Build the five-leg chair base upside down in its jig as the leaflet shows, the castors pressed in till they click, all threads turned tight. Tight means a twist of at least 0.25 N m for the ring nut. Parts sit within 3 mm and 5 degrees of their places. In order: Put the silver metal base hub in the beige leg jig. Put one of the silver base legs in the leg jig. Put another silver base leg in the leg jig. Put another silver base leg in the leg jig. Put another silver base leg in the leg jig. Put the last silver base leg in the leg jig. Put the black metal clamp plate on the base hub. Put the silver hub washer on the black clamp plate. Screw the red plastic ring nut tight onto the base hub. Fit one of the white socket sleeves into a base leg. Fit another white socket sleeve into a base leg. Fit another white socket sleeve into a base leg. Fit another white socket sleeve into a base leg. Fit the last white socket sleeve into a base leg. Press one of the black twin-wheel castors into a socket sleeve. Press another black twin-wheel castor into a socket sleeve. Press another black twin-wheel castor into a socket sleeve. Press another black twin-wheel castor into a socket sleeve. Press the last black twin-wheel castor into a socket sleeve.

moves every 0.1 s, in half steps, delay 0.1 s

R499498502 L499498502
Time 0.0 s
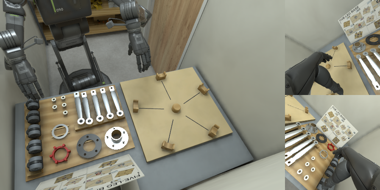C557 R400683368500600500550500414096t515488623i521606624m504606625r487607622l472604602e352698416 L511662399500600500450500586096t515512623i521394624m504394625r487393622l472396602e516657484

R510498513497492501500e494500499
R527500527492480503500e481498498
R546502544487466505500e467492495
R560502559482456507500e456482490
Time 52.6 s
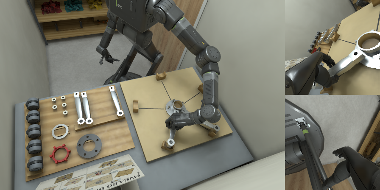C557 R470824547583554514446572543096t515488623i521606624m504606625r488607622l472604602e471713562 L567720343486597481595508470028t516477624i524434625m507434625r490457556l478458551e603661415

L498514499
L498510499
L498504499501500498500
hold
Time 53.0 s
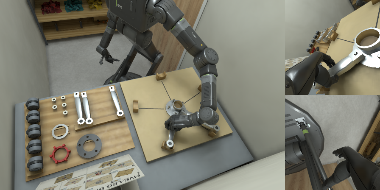C557 R470824547583554514446572543096t515488623i521606624m504606625r488607622l472604602e471713562 L567724343486598483595508470028t516477624i524434625m507434625r490457556l478458551e601663414

L497498501
hold
Lt501481495i498510497m499507497
L498500499t500494499i499503499m500503499
Lt500501500i500499500m500499500
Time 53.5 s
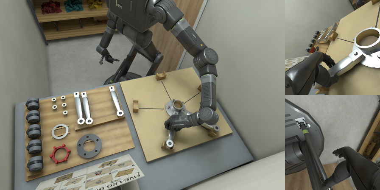C557 R470824547583554514446572543096t515488623i521606624m504606625r488607622l472604602e471713562 L567724343487598483595508470028t515477624i524434625m506434625r490457556l478458551e601663414

Lt500501500
Lt500501500i500499500m500498500
Lt500502500i500498500m500498500
Lt500504500i500494500m500494500r500501501l500501501
Lt500503500r500501502
Lt500499500i500497500r500502506l501502505
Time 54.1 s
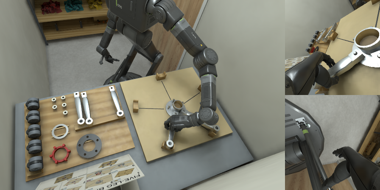C557 R470824547583554514446572543096t515488623i521606624m504606625r488607622l472604602e471713562 L567724343487598483595508470036t515481624i524430625m507430626r490457556l478458551e600664414

Lr500501504l501501503
L496494500r500501507l501501505
L496478500r500501505l500501504e507482499
L496460500r500501503l500501504
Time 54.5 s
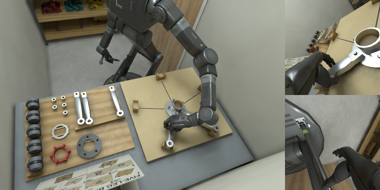C557 R470824547583554514446572543096t515488623i521606624m504606625r488607622l472604602e471713562 L567724343487598483595508470039t515480624i524427625m507426626r490459563l479460557e601662414

L483438504500498500500r500500501
L463430510502494501500r500500501
L427442518501490503500
L397466525501486503500
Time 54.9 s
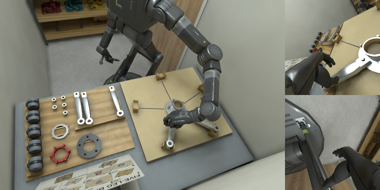C557 R470824547583554514446572543096t515488623i521606624m504606625r488607622l472604602e471712561 L563713343487598483596508472039t515480624i524427625m507426626r490460566l478461559e604657415

L381482527501482503500e506502507
L380490526499482502500e502490496
L380494526499482502500e496478485
L381494527501482503500e487474475
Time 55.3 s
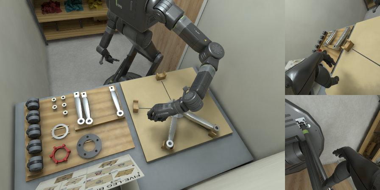C557 R470824547583554514446572543096t515488623i521606624m504606625r488607622l472604602e471713562 L537708350488598482598509485039t515480624i524427625m507426626r490460566l478461560e605654415

L386496527501482503500e480482472
L394500524499484502500e471522476
L390502522499484502500e460556481
L382504525500482504500e446572479
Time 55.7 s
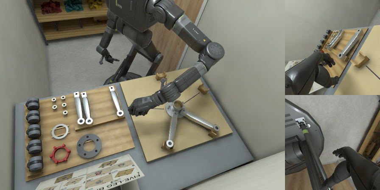C557 R470824547583554514446572543096t515488623i521606624m504606625r488607622l472604602e471713562 L517707355490598481599510496038t515480624i524427625m507426626r490460566l478461560e602653411

L380504526500482504500
L379508528499482502500
L379508528499482502500
L379508528499482502500
